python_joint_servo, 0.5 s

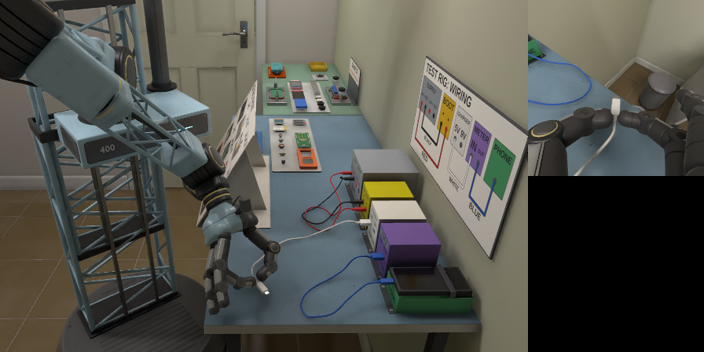R joints 36 63 48 145 20 -75 45, 623 62 58, 80 -3 -61, -1 -100 3, 6, tips 0 -16 158, 30 95 176, 0 13 160, -30 95 176. Torso joints 572. Base. Camera 1170 -339 683, -70 53 -49, 60 80 1
arm.servo_j([0.623, 1.093, 0.841, 2.525, 0.354, -1.307, 0.778])
arm.gripper.move(0.006)
arm.move_thumb(0.000, -0.016, 0.158)
arm.move_index(0.030, 0.095, 0.176)
arm.move_middle(0.000, 0.013, 0.160)
arm.move_ring(-0.030, 0.095, 0.176)
torso.move(0.572)
base.move(0.000, 0.000, 0.000)

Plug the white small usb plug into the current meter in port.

arm.servo_j([0.625, 0.858, 1.015, 2.470, 0.517, -0.878, 0.580])
arm.gripper.move(0.000)
arm.move_thumb(0.000, -0.009, 0.154)
arm.move_index(0.030, 0.094, 0.176)
arm.move_middle(0.000, 0.001, 0.153)
arm.move_ring(-0.030, 0.094, 0.176)
